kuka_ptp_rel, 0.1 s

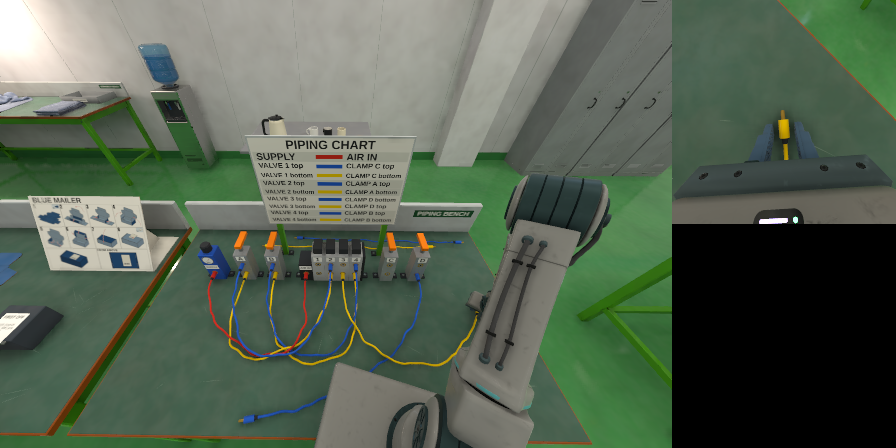R joints 11 43 -19 129 -40 -21 40, 481 -205 17, 39 -15 -91, -36 -93 0, 29. Torso joints 597. Base. Camera 3 173 764, 70 20 -69, 27 -96 0

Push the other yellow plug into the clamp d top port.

PTP_REL {A1 0.01, A2 0.22, A3 0.03, A4 -0.07, A5 0.21, A6 -0.12, A7 -0.17}
